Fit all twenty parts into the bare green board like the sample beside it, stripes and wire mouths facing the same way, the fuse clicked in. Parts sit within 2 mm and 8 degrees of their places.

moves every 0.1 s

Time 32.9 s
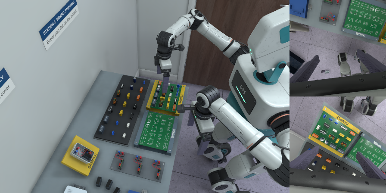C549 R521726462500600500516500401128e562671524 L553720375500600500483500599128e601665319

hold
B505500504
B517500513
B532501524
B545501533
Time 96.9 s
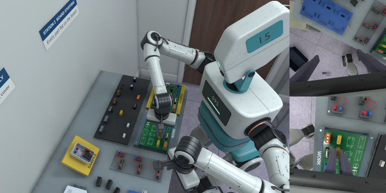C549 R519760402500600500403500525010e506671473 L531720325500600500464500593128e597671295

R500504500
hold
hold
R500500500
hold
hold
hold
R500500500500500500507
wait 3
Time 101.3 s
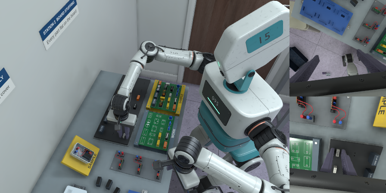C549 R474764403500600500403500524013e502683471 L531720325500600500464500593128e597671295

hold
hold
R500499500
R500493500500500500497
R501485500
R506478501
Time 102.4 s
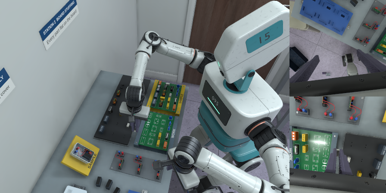C549 R491753406499600500403499524009e505674479 L531720325500600500464500593128e597671295

R551500509
R550501508
R547506507
R541512507
R527513505
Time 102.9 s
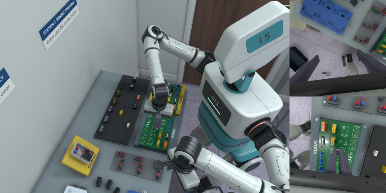C549 R517755411499600500403499524009e507670484 L531720325500600500464500593128e597671295

R514512502e500499497
R506507500
R502502500
hold
hold
hold
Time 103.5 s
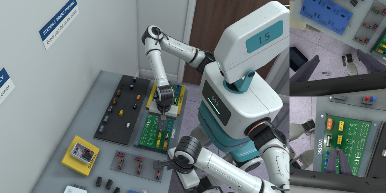C549 R521759412500600500403500524009e507670483 L531720325500600500464500593128e597671295

R500501500
R500503500
R500504500
R500505500
R500505500
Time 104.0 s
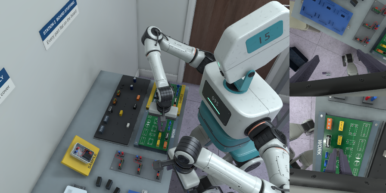C549 R521761412500600500403500524009e507670482 L531720325500600500464500593128e597671295

R500504500
hold
hold
R500501500500500500507
hold
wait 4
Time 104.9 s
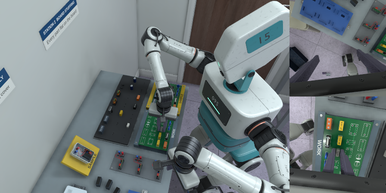C549 R521761412500600500403500525016e507671482 L531720325500600500464500593128e597671295

R500497500
R500490500
R497483502
R493480508
R486483516
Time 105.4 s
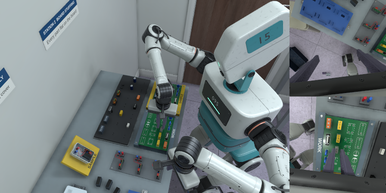C549 R520756413500600500403500524016e508669486 L531720325500600500464500593128e597671295

R476491527
R468498536500500500521
R465500540e509512540
R464500541e511511537
R464500542e512512533
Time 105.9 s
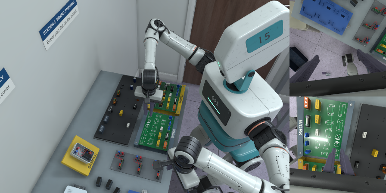C549 R502752432500600499403500524016e512674506 L531720325500600500464500593128e597671295

R465502540e512513529
R467507537e510513523
R473511531
R483513520
R492512509
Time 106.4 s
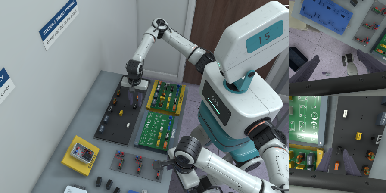C549 R486757450501600499403501524037e517681518 L531720325500600500464500593128e597671295

R497506503
hold
hold
hold
hold
R500509499
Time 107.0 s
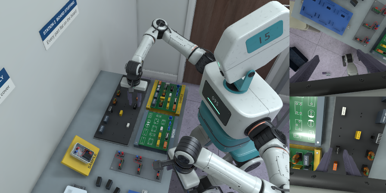C549 R485759451500600500403500524037e517682519 L531720325500600500464500593128e597671295

R501516499
R500513500
R500506501
R500502500
hold
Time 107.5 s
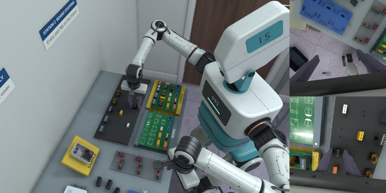C549 R486764451500600500403500524037e516684518 L531720325500600500464500593128e597671295

hold
R500500500500500500473
hold
hold
hold
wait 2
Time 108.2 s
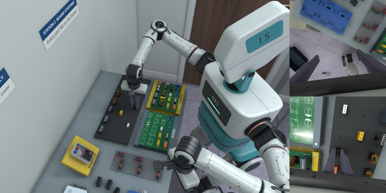C549 R486764451500600500403500524014e516684518 L531720325500600500464500593128e597671295

R500498500
R500492500
R501485499
R507480495
R514480490
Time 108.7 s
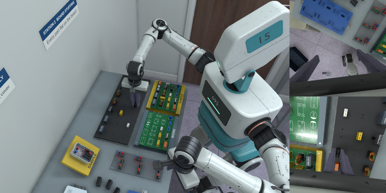C549 R488757449500600500403500525014e517682519 L531720325500600500464500593128e597671295

R526487481e498487491
R537496473e495486485
R543500469
R544500468
R544500468
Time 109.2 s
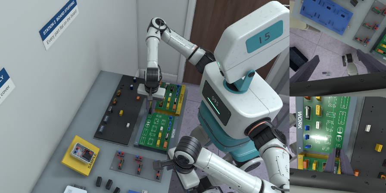C549 R509754434499600501403499524014e514675509 L531720325500600500464500593128e597671295

R543501469
R535502475e493487471
R526504482
R514508490
R505510496
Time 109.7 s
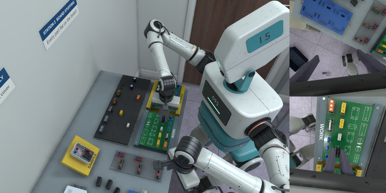C549 R524756424500600500403500524014e510670496 L531720325500600500464500593128e597671295

R501507499
hold
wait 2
R499501500
R499502500
R499503500
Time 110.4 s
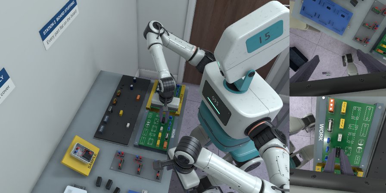C549 R524759424500600500403500524014e509671495 L531720325500600500464500593128e597671295

R500504500
R500505500
R501506500
R500500500
hold
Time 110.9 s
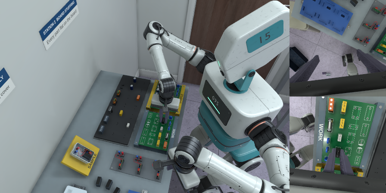C549 R524759424500600500403500524014e509671495 L531720325500600500464500593128e597671295

hold
hold
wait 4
R501501500
hold
R501501500
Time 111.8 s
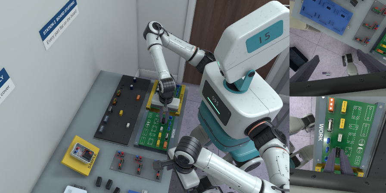C549 R524760424500600500403500524014e509672495 L531720325500600500464500593128e597671295

R500503500
R500504500
hold
R500501500
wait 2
R500501500500500500510
R500501500500500500507
